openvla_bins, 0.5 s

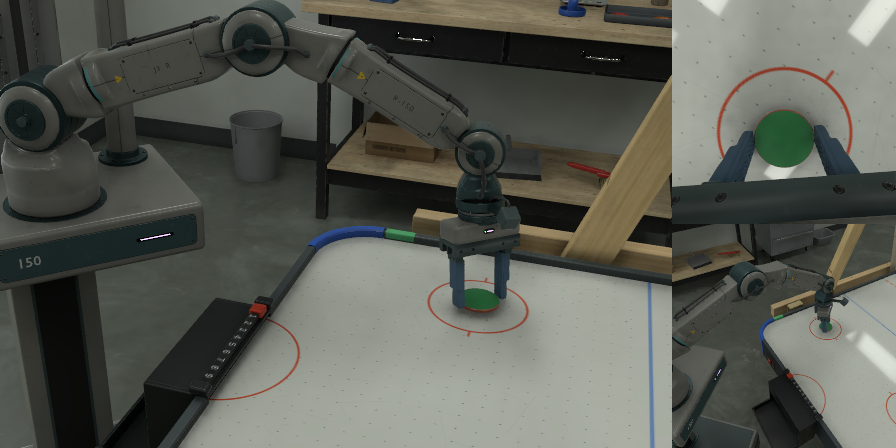R 216 106 1300, 4 95 30, -92 15 -36, 62. Camera 1595, 2 -89 -45

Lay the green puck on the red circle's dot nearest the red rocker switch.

127 132 130 129 129 127 198
